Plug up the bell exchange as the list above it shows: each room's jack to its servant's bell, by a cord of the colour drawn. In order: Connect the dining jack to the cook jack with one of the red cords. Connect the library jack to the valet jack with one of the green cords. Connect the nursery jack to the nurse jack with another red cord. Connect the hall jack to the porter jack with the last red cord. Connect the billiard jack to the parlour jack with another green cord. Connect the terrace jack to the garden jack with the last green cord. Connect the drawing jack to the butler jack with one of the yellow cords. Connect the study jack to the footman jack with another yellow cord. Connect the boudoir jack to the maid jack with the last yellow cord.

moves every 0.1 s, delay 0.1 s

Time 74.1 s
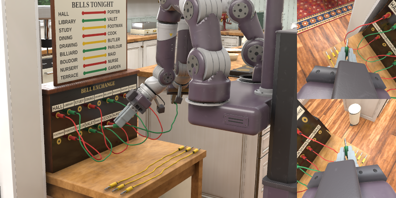C513 R527609714485571569598502519013e547500670 L475609632430571489480495598012e524502623

R483489517499482503500 L520496551506517501500
R483492517499481503500e511494522 L521498553507517500500e510500503
R483493516500481503500 L522499553507517499500e514504507
R482493516499481503500 L523500553507518499500e512504509
R483494516499481503500 L522500552507518499500
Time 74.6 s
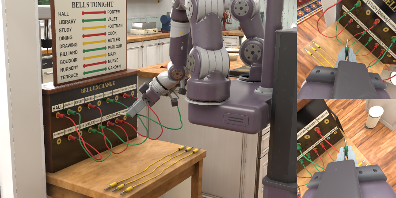C513 R518605722462571559587507549013e553497679 L485608658430570516508485599012e531503626

R484493516498481503500 L522499553508517498500
R484494516498482503500 L523499553507517498500
R482496517498482502500 L523499553507518498500
R477503519498483502500 L521501553507517497500
R473510520499485502500 L518504552506516496500
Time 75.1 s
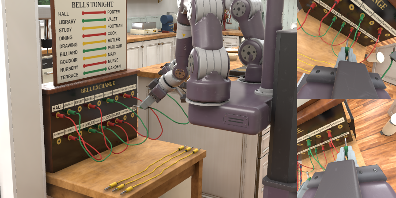C513 R506604733440570538563513577013e560499693 L498608690443568547540472588012e536508632

R474516516499490501500 L510511551505514497500
R480517510 L500519548504511498500
R489510504 L491525542503507498500
L484529535503504498500
L480532531
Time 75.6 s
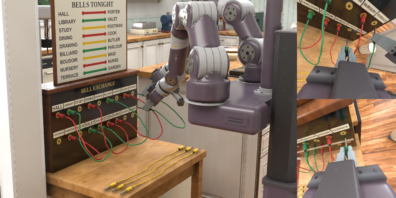C513 R498610739436570531556514582013e555506700 L498618714454567559552467579012e533520641

L479533528501501500500
L481528523
L486520517
L493510508
L498502501
